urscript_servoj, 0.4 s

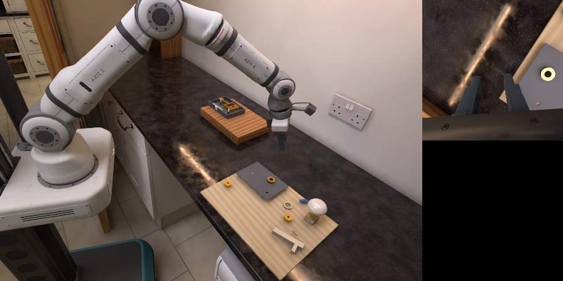R joints 4 42 83 1 38 28, 745 -39 130, 29 0 -96, -52 -84 -16, 30. Torso joints 578. Base. Camera 306 -626 631, 24 76 -60, 97 -25 7
servoj([0.0625, 0.7268, 1.4451, 0.0245, 0.6718, 0.4915])
rq_move(185)
set_torso([0.578])
set_base([0.000, 0.000, 0.0000])

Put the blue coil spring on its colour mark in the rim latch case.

servoj([0.2007, 0.8760, 1.1541, 0.0192, 0.9777, 0.2087])
